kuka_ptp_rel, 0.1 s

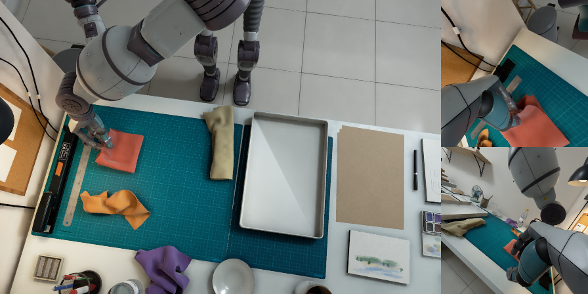R joints -13 27 17 133 51 -53 -9, 450 -302 134, 25 25 -94, 92 24 31, 30, tips 22 33 153, 30 83 155, 6 83 155. L joints 102 -22 -134 57 -85 41 162, 663 -325 37, 36 46 -81, 3 86 50, 0, tips 21 -44 155, 30 -63 155, 6 -60 155. Torso joints 528. Base. Camera 924 78 1038, -29 -3 -96, -14 99 1

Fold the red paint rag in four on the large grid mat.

R: PTP_REL {A1 0.00, A2 -0.02, A3 -0.07, A4 -0.07, A5 -0.06, A6 -0.01, A7 -0.01}
R: GRIP(30.4)
L: PTP_REL {A1 -0.68, A2 0.70, A3 1.46, A4 0.10, A5 -1.69, A6 0.92, A7 0.04}
L: SET_index({index_x -0.2, index_y -1.9, index_z 0.8})
L: SET_middle({middle_x -0.1, middle_y -1.9, middle_z 0.2})
